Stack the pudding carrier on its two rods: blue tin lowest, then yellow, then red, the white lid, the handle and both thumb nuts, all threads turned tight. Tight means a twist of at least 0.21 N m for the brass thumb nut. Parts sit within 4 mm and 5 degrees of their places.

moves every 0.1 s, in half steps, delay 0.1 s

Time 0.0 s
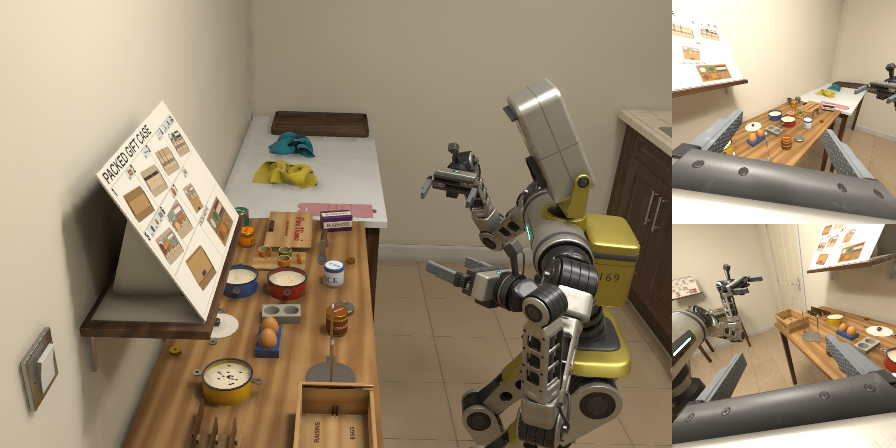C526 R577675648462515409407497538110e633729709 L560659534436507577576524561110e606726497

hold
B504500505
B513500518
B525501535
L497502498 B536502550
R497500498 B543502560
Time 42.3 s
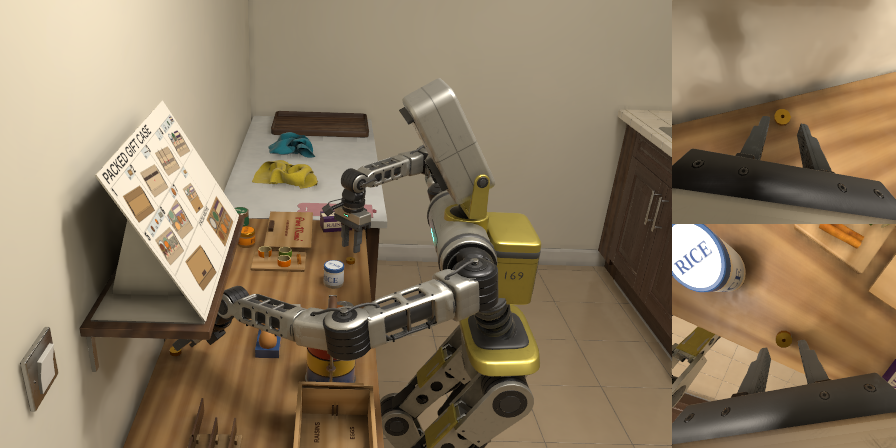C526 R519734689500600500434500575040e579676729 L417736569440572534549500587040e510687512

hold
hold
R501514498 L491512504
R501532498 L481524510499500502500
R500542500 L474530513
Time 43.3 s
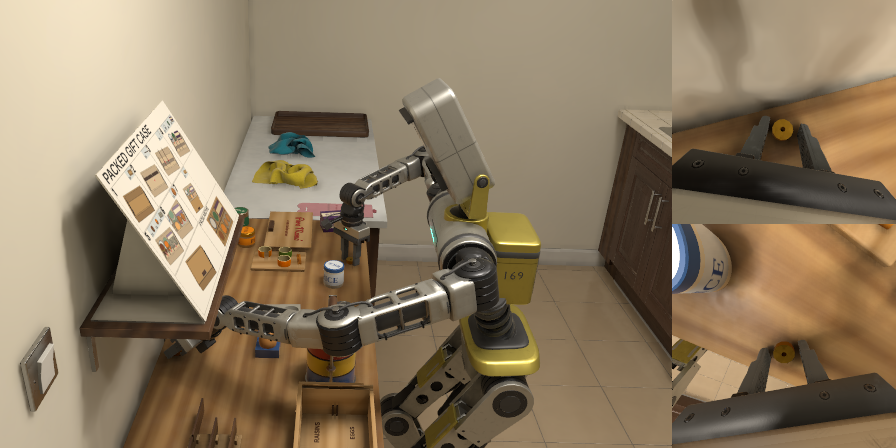C526 R519745688501600500435500576040e577678729 L411744573439572534549500587040e507692522

L500500500
R500500500500500500460 L500500500500500500460
hold
hold
hold
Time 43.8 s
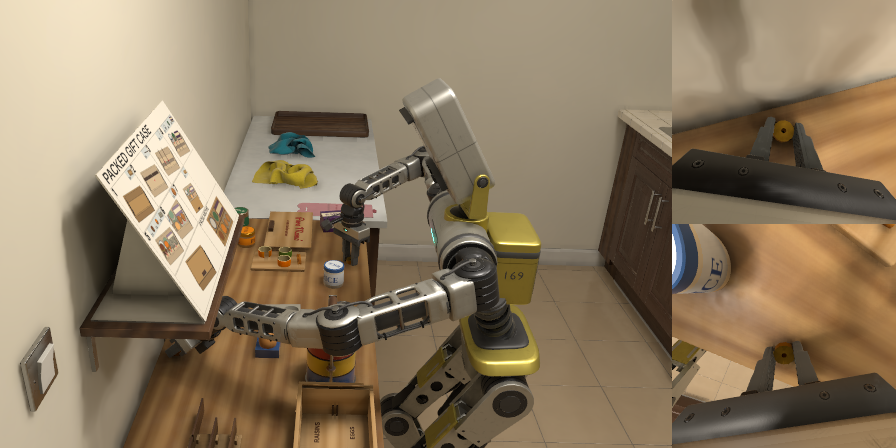C526 R519746688501600500435500576025e577678729 L410744573439572534549500587026e507692523

R500496500 L500496500
R500476500 L500480500
R501450498502498501500 L500462500
R500422491 L503444499
R496406482500496500500 L509436496
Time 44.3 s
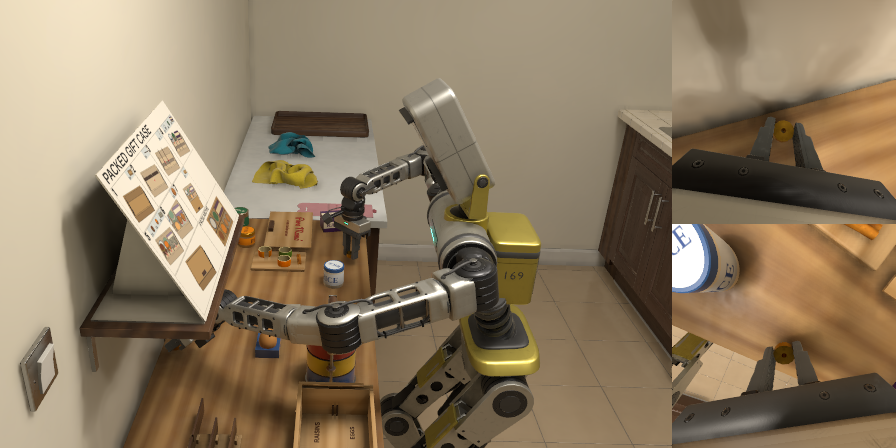C526 R519738688500600501434499575025e578677729 L410738573439572534549500587026e507690522

R495406463498494499500 L533444486
R493416443 L559460476
R491432426500496500500e415502489 L577472469
R489448414500496500500e400498479 L584478469
R486462405500496500500e389496468 L585480470
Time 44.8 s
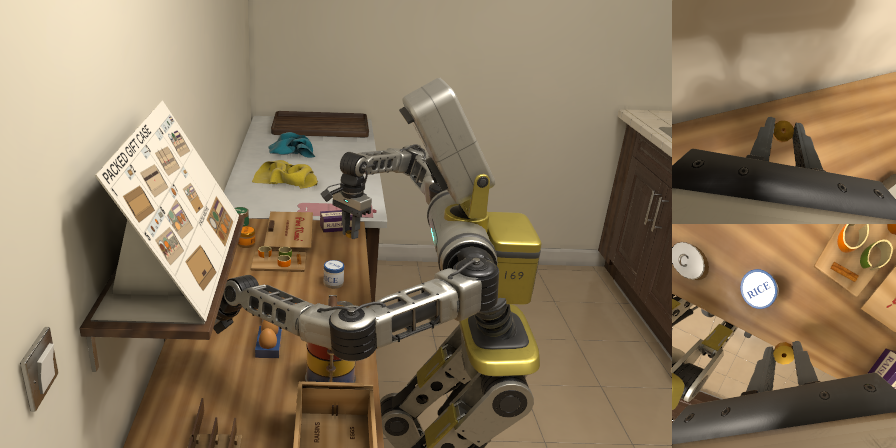C526 R517715674500600500431499573025e566677728 L424726568439571534549501587026e513682506

R486472401500496500500 L585482470e552480431
R487474399500496500500e392484447 L585480470e530484462
R487474399498496499500e403466439 L585478467501502498500e557488443
R487474399e415452434 L583474466500506500500
R487476399500498500500e420456426 L581466470500512500500
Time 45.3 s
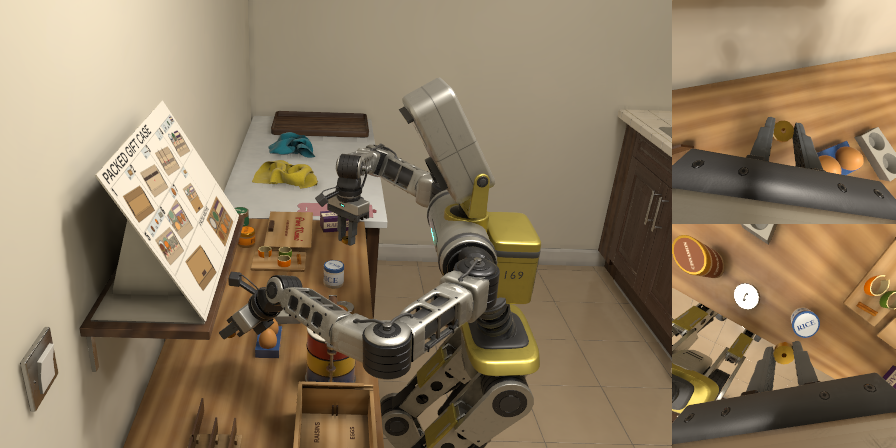C526 R514707647500600501429500570025e536673715 L447720559439572534549500587026e527678488

R487476399500496500500e430450420 L577456472501518498500
R487474399e440450414 L574450470501522498500
R487474399499496502500e448458412 L573448472500524500500
R487474399 L572448474500526500500
R486474401497496501500 L571446471500526500500
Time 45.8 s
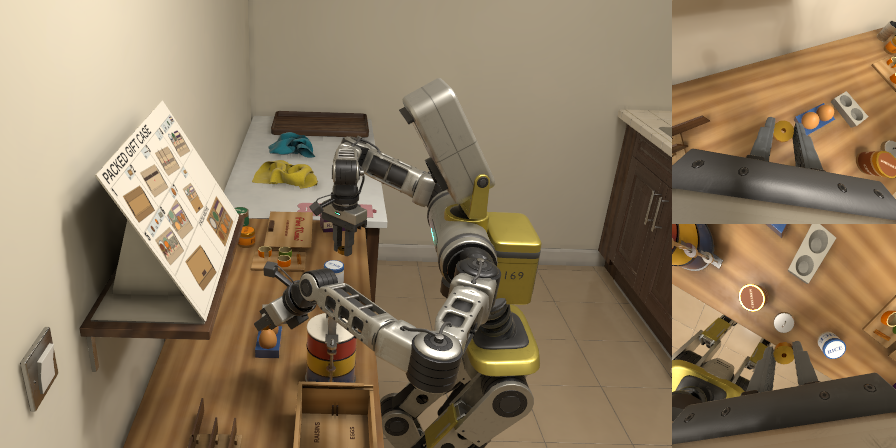C526 R510701619500600501426499568025e518660692 L468708551446572544564501577026e546674476

R487474399498496499500 L571446471500526500500
R487476399500496500500 L573448472500526500500
R487476399499496502500 L574452470500524500500
R487482399 L578462468500522500500
R486488401499496502500 L578476468501522498500
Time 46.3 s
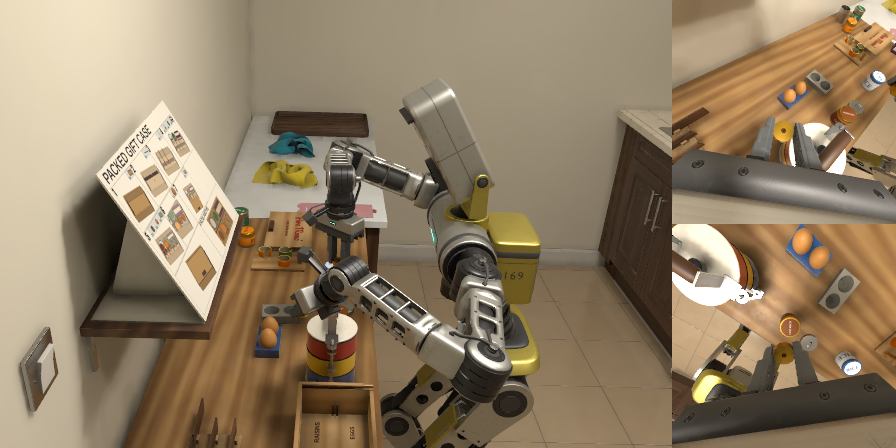C526 R507694591500600501424500565025e510653664 L488694543457572555580501561026e565674470

R487500413 L566492472501516498500
R490510428 L548502479500510500500
R492512452498498499500 L532506488500506500500
R495510472 L518506492500504500500
R496506486 L509504496
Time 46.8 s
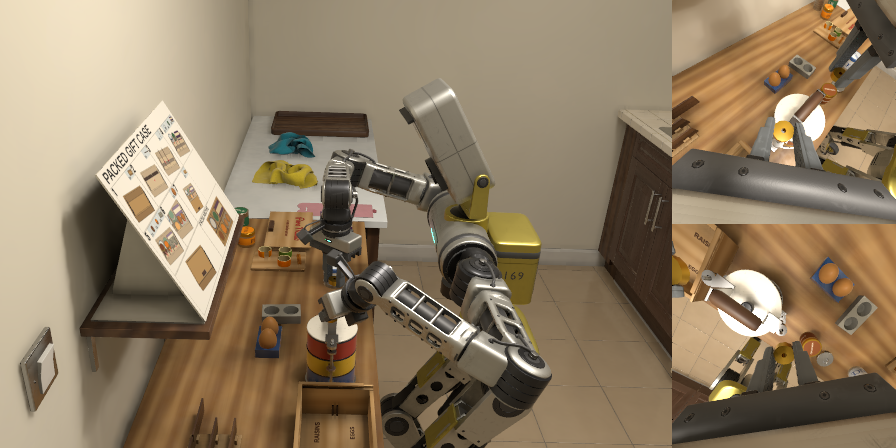C526 R505695571501600501423500564025e511652642 L502693537464572559586501552026e581676469

R499504493 L505502498
hold
hold
hold
R499520502 L498522499
R497542501499500502500 L498542499
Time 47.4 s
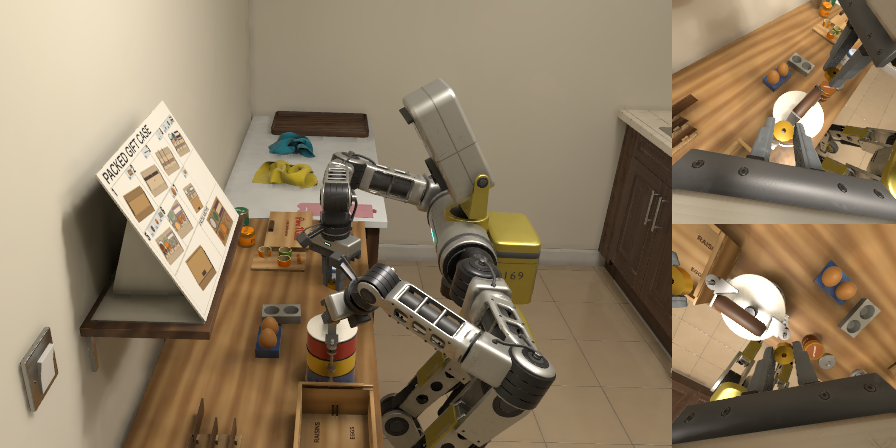C526 R504695570501600500423500564025e511653641 L503694537464572559586501551026e582676469

R498546499 L498546499
R498538499 L500538500
R500528500 L500526500
R499518502 L500518500
R499514502 L500514500
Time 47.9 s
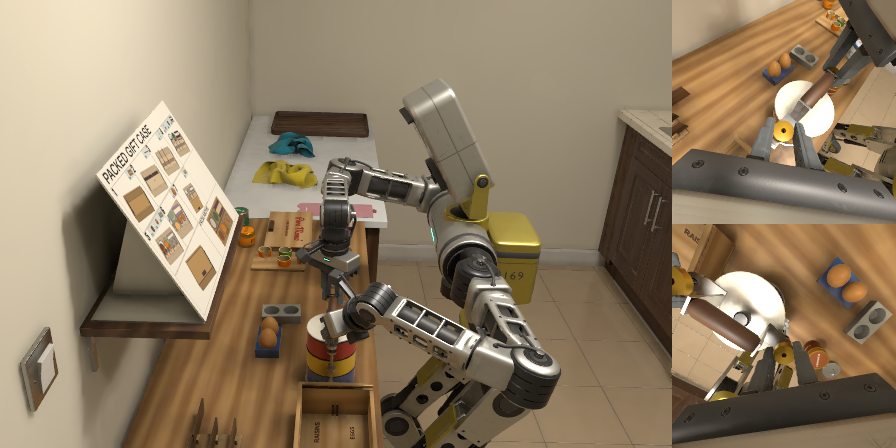C526 R504706570500600500423500564025e509658642 L503704537464572560586501551026e585676469

R500512500 L500512500
R500508500 L500508500
hold
hold
L499504497492494493510
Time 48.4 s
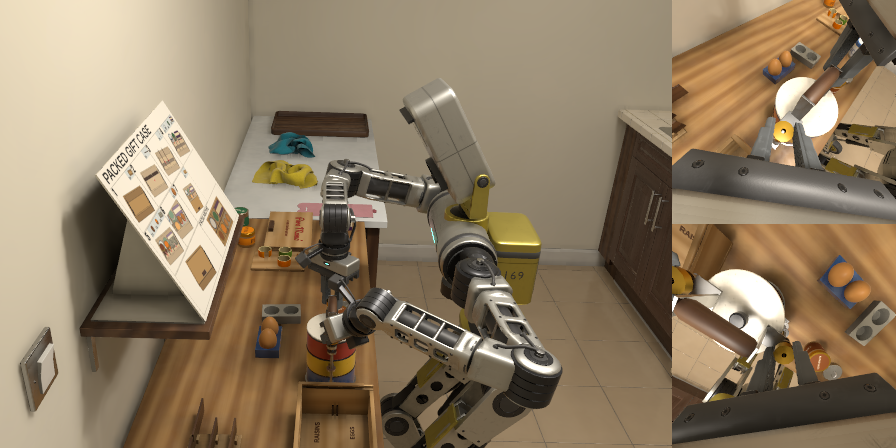C526 R504708570500600500423500564025e509659642 L503706537464572560586501551025e586676469

L499504497485486489505
L499504497480482487500
L498504499477480483500
L497504498478478481500
L497502496480478482500
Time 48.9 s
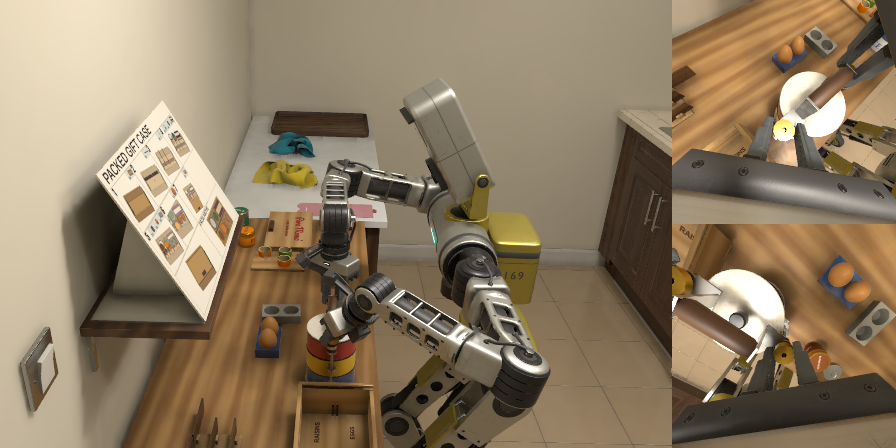C526 R504708570500600500423500564025e509659642 L503707536466584542577500563030e576675469

L499502497480478482500
L499502497480478482500
L499502497481478480500
L502500497482478479500e439486514
L502500497483478477500
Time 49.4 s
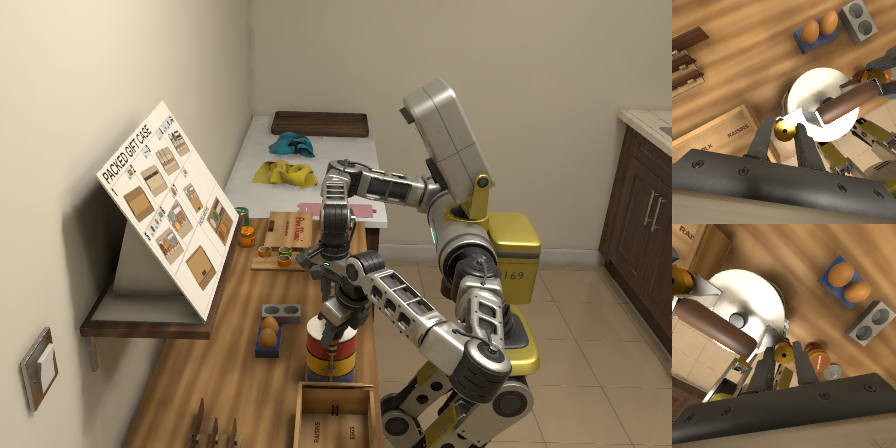C526 R504708570500600500423500564025e509659642 L503708536474594521564500577030e562674471

L501502498485478478500
L503502499486478476500
L503500499486480476500
L502500501490484481500e462488520
L502502501494480485500
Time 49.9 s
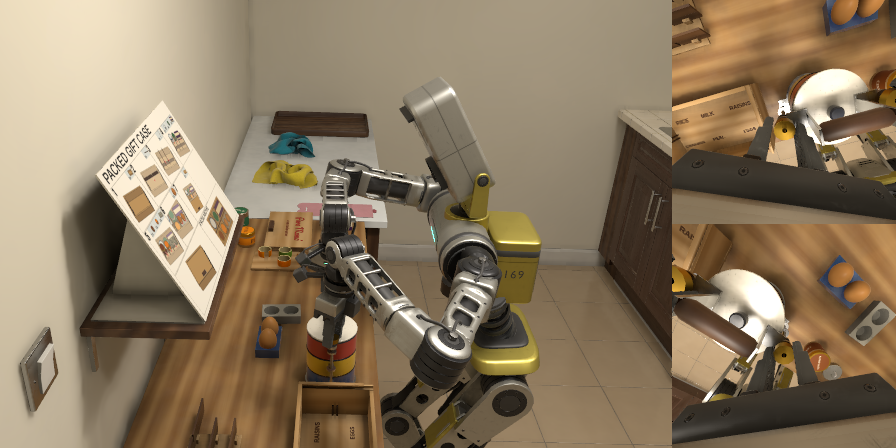C526 R504708570500600500423500564025e509659642 L504708535493600503547500588030e547671476

L501500498496450491500
L500500500499418497500
L500500500500402500500
L500500500500398500500e502490501
L500500500500398500500
